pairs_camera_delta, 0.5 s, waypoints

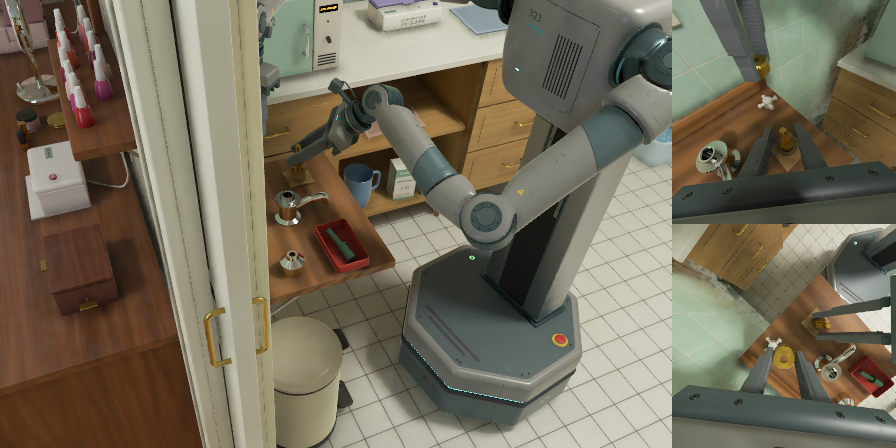R -188 -213 1409, -4 71 70, 86 38 -34, 40. L -95 -161 1474, -75 37 55, 19 -68 71, 39. Camera 1858, 5 -71 -70

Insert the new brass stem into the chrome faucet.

R: position x=+0 y=+0 z=+0 grip=-39 | L: position x=+0 y=-12 z=-12 rotation rx=+0.0 ry=+0.1 rz=+0.0 grip=-39
